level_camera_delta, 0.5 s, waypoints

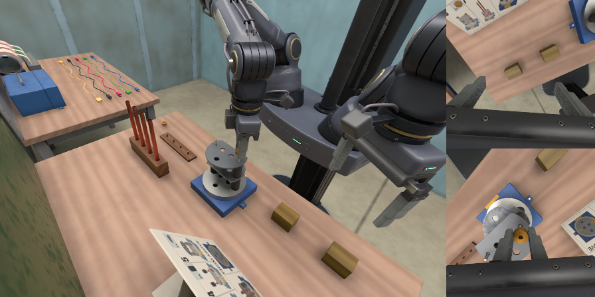R 64 349 415, 1 100 0, 9 0 -100, 23. L 245 271 232, -1 100 0, -19 0 98, 110. Base. Camera 552, 3 64 77, 100 -5 0

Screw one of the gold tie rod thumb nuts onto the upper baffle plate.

R499501502500499500478 L499500501 B500500500
